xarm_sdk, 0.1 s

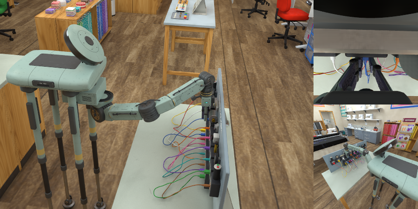R 832 27 215, 9 -1 -100, 2 -100 1, 16. Base. Camera 729 -1613 1259, -10 85 -52, 99 13 3
arm.set_servo_cartesian([832.5, 27.1, 215.2, 179.4, -5.2, 1.4])
arm.set_gripper_position(112)
base.move(0.0, 0.0, 0.0)

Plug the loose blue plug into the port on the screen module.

arm.set_servo_cartesian([832.5, 27.0, 213.4, 179.4, -4.7, 1.4])
arm.set_gripper_position(206)
